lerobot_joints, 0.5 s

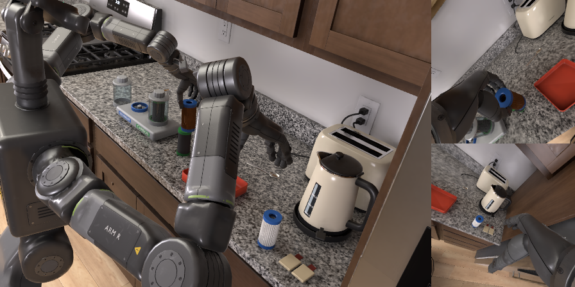R joints 121 77 -69 118 -85 103 -139, 340 -346 1270, 0 0 -100, 100 0 0, 96, tips 15 -12 123, 21 106 124, 4 106 125, -13 107 122, -28 104 102. L joints 123 46 -108 111 79 -72 69, 490 177 1139, -1 1 -100, -100 -3 1, 41, tips 14 -18 124, 21 -74 125, 4 -74 126, -13 -67 121, -28 -69 109. Torso joints 335. Base. Camera -110 -849 1702, 50 70 -51, 85 -52 11
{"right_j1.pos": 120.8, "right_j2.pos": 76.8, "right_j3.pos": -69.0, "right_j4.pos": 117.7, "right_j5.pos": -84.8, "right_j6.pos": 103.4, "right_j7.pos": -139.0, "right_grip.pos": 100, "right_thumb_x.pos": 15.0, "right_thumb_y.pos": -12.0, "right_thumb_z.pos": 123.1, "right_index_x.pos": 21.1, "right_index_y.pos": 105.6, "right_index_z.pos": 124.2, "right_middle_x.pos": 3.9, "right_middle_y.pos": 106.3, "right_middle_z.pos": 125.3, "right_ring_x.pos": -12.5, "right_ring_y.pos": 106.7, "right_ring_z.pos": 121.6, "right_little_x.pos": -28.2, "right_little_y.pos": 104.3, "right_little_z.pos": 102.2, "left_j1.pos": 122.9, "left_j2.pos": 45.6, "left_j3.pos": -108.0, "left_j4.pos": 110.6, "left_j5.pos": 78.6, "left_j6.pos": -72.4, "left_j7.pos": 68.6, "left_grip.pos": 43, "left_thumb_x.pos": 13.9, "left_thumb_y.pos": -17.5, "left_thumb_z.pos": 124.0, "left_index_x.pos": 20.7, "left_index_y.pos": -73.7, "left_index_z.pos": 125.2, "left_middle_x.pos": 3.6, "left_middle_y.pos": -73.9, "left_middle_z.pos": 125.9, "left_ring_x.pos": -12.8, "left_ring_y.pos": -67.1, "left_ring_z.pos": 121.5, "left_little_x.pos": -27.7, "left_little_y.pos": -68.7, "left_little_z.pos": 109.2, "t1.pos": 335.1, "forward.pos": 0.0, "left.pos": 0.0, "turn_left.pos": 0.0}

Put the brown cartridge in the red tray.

{"right_j1.pos": 120.7, "right_j2.pos": 76.9, "right_j3.pos": -69.0, "right_j4.pos": 117.7, "right_j5.pos": -84.8, "right_j6.pos": 103.4, "right_j7.pos": -139.0, "right_grip.pos": 100, "right_thumb_x.pos": 14.9, "right_thumb_y.pos": -12.0, "right_thumb_z.pos": 123.1, "right_index_x.pos": 21.1, "right_index_y.pos": 105.6, "right_index_z.pos": 124.2, "right_middle_x.pos": 3.9, "right_middle_y.pos": 106.3, "right_middle_z.pos": 125.3, "right_ring_x.pos": -12.6, "right_ring_y.pos": 106.7, "right_ring_z.pos": 121.6, "right_little_x.pos": -28.2, "right_little_y.pos": 104.3, "right_little_z.pos": 102.2, "left_j1.pos": 115.0, "left_j2.pos": 30.4, "left_j3.pos": -107.5, "left_j4.pos": 106.7, "left_j5.pos": 72.7, "left_j6.pos": -66.0, "left_j7.pos": 74.0, "left_grip.pos": 28, "left_thumb_x.pos": 14.9, "left_thumb_y.pos": -40.5, "left_thumb_z.pos": 119.0, "left_index_x.pos": 20.1, "left_index_y.pos": -60.8, "left_index_z.pos": 122.4, "left_middle_x.pos": 3.9, "left_middle_y.pos": -64.2, "left_middle_z.pos": 123.5, "left_ring_x.pos": -12.8, "left_ring_y.pos": -67.0, "left_ring_z.pos": 121.5, "left_little_x.pos": -27.2, "left_little_y.pos": -68.8, "left_little_z.pos": 109.1, "t1.pos": 335.4, "forward.pos": 0.0, "left.pos": 0.0, "turn_left.pos": 0.0}
